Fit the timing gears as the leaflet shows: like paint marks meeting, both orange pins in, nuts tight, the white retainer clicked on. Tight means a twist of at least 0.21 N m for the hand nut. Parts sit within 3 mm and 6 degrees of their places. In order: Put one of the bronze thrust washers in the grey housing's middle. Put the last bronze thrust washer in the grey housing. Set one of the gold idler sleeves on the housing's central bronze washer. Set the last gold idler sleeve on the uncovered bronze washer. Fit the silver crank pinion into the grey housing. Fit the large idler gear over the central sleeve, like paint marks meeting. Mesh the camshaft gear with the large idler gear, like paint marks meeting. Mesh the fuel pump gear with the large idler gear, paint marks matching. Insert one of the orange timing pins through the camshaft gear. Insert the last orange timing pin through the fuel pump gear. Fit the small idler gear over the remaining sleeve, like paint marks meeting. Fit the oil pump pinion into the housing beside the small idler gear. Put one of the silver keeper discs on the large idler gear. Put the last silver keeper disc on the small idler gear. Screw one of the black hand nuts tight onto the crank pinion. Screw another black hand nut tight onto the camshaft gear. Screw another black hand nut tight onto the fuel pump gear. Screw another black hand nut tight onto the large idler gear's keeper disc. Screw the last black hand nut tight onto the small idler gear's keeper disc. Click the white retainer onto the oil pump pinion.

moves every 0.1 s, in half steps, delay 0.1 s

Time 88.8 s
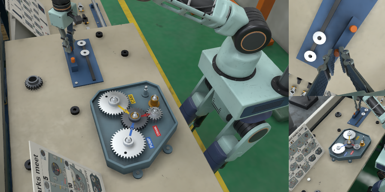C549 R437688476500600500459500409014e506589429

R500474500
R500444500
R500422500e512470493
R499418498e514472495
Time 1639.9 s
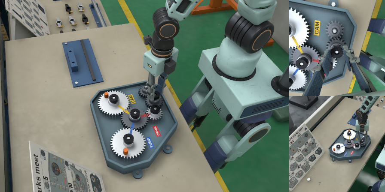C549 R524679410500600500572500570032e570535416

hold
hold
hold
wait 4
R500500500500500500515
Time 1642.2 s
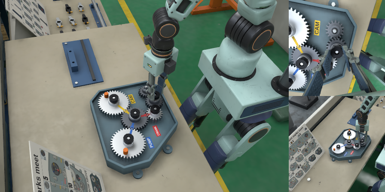C549 R524679410500600500572500570032e570535416

hold
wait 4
R500500500500500500515
R500500500500500500509
hold
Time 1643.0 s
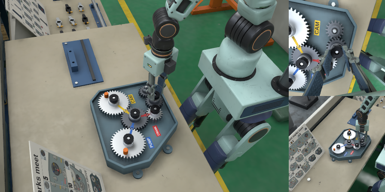C549 R524679410500600500572500570034e570535416

hold
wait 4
R500500500500500500478
hold
hold
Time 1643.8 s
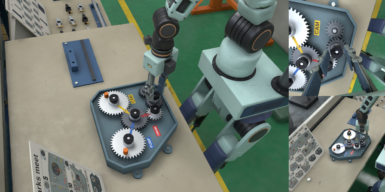C549 R524679410500600500572500570039e570535416

hold
hold
hold
hold
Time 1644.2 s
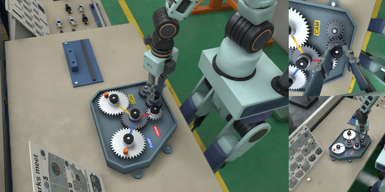C549 R524679410500600500572500570031e570535416

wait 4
R500500500500500500515
R500500500500500500509
hold
hold
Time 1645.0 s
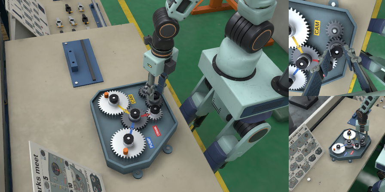C549 R524679410500600500572500570041e570535416

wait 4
R500500500500500500478
hold
hold
hold
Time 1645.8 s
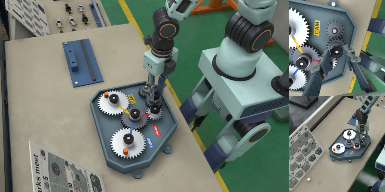C549 R524679410500600500572500570033e570535416

hold
hold
hold
hold
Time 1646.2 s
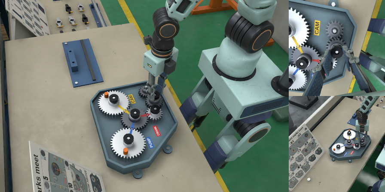C549 R524679410500600500572500570031e570535416

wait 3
R500500500500500500514
R500500500500500500509
hold
hold
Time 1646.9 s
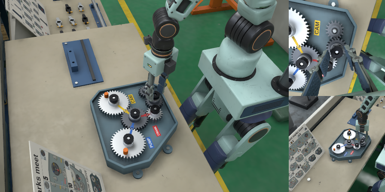C549 R524679410500600500572500570040e570535416

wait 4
R500500500500500500478
hold
hold
hold
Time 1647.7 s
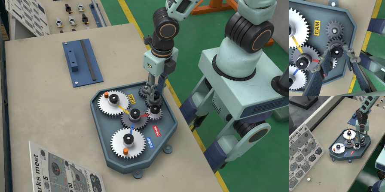C549 R524679410500600500572500570032e570535416

hold
hold
hold
hold
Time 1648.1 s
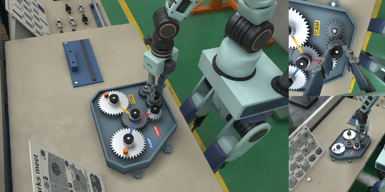C549 R524679410500600500572500570031e570535416

hold
hold
hold
R500500500500500500515
R500500500500500500509
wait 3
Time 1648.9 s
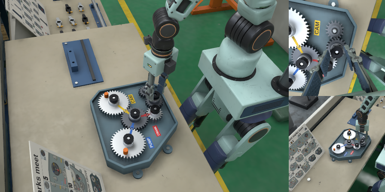C549 R524679410500600500572500570041e570535416

hold
hold
hold
R500500500500500500478
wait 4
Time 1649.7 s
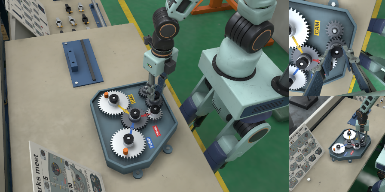C549 R524679410500600500572500570032e570535416

hold
hold
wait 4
R500500500500500500514
R500500500500500500509
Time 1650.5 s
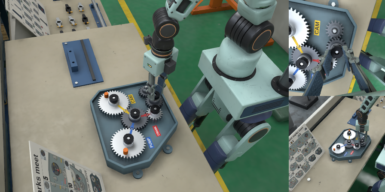C549 R524679410500600500572500570031e570535416

hold
hold
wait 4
R500500500500500500478
hold
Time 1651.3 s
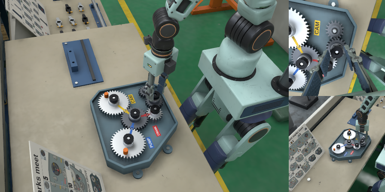C549 R524679410500600500572500570041e570535416

hold
hold
hold
hold
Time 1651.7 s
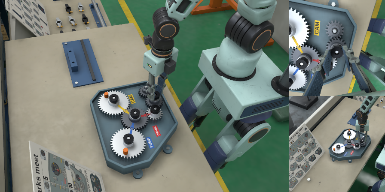C549 R524679410500600500572500570032e570535416

hold
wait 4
R500500500500500500514
R500500500500500500509
hold
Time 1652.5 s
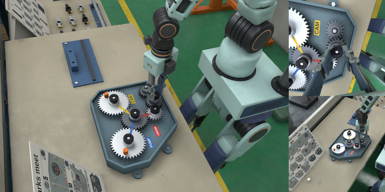C549 R524679410500600500572500570034e570535416

hold
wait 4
R500500500500500500478
hold
hold
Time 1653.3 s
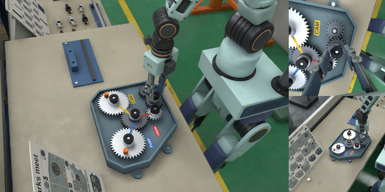C549 R524679410500600500572500570038e570535416

hold
hold
hold
hold
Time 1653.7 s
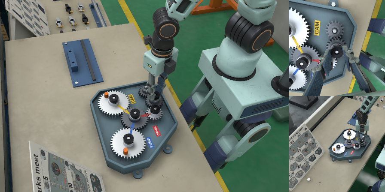C549 R524679410500600500572500570031e570535416

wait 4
R500500500500500500514
R500500500500500500509
hold
hold
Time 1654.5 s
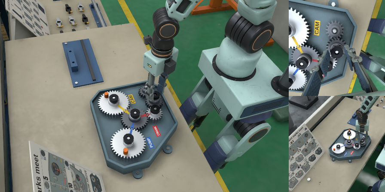C549 R524679410500600500572500570040e570535416

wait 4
R500500500500500500478
hold
hold
hold
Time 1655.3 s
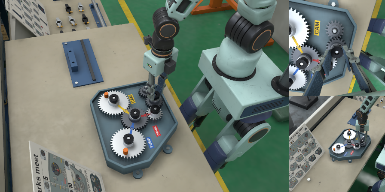C549 R524679410500600500572500570032e570535416

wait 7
R500500500500500500514
R500500500500500500509
hold
hold
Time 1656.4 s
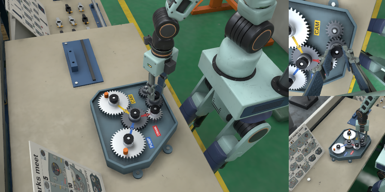C549 R524679410500600500572500570031e570535416

hold
hold
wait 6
R500500500500500500478
hold
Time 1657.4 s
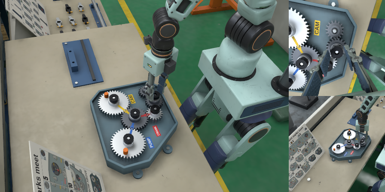C549 R524679410500600500572500570041e570535416

hold
hold
hold
hold
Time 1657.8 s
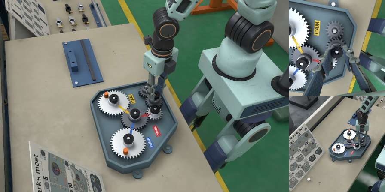C549 R524679410500600500572500570032e570535416

hold
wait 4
R500500500500500500515
R500500500500500500509
hold
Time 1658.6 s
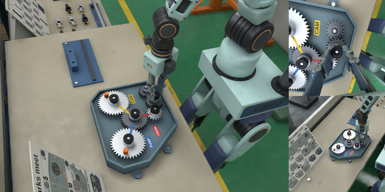C549 R524679410500600500572500570032e570535416

hold
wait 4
R500500500500500500478
hold
hold
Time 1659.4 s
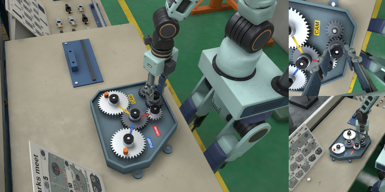C549 R524679410500600500572500570037e570535416

hold
hold
hold
hold
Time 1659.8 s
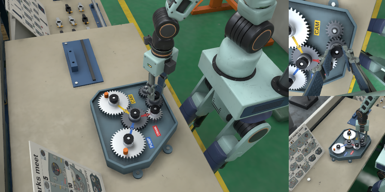C549 R524679410500600500572500570031e570535416

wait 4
R500500500500500500515
R500500500500500500509
hold
hold
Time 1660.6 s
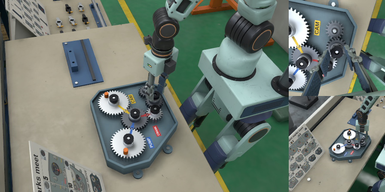C549 R524679410500600500572500570040e570535416

hold
hold
hold
hold
R500500500500500500478
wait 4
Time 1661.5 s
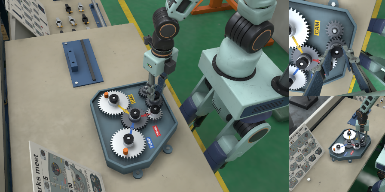C549 R524679410500600500572500570032e570535416

hold
hold
hold
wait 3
R500500500500500500514
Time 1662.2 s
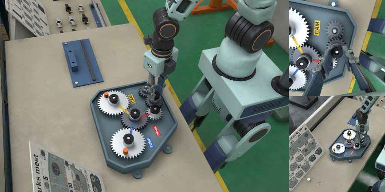C549 R524679410500600500572500570031e570535416

R500500500500500500509
hold
hold
hold
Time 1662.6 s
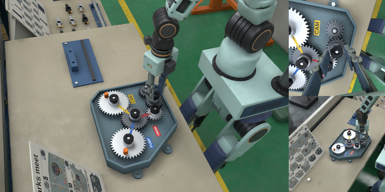C549 R524679410500600500572500570040e570535416

hold
hold
hold
R500500500500500500478
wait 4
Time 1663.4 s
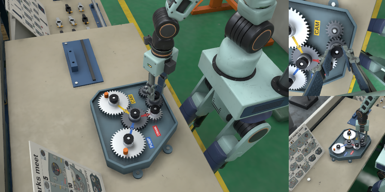C549 R524679410500600500572500570032e570535416

hold
hold
hold
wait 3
R500500500500500500514
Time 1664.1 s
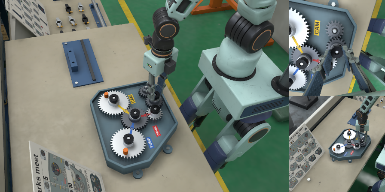C549 R524679410500600500572500570031e570535416

R500500500500500500509
hold
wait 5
R500500500500500500478
hold
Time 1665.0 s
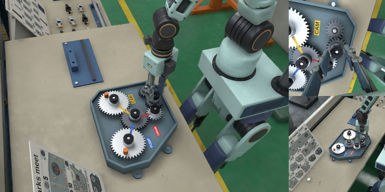C549 R524679410500600500572500570041e570535416

hold
hold
hold
hold
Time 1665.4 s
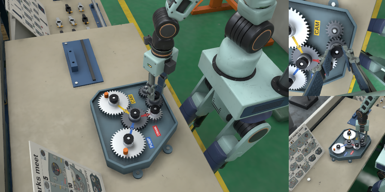C549 R524679410500600500572500570032e570535416

hold
hold
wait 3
R500500500500500500515
R500500500500500500509
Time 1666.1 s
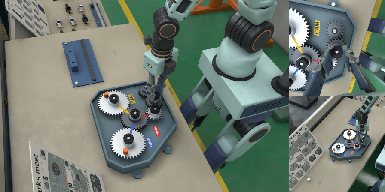C549 R524679410500600500572500570032e570535416

hold
hold
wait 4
R500500500500500500478
hold
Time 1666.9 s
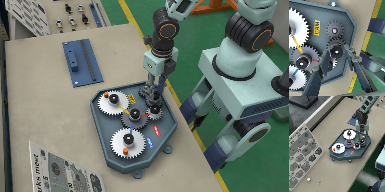C549 R524679410500600500572500570040e570535416

hold
hold
hold
hold
